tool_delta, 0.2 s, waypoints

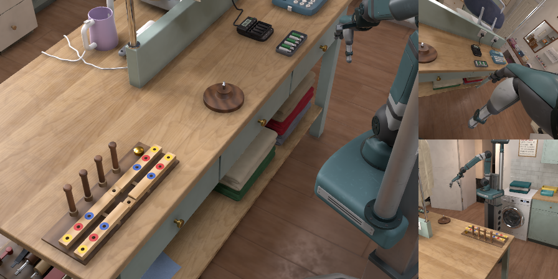R 410 1053 1445, -1 100 0, -11 0 99, 96, tips 15 -12 123, 21 106 124, 4 106 125. Camera 1358, 0 71 71, 100 -1 0

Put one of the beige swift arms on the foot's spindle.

Rm500498500
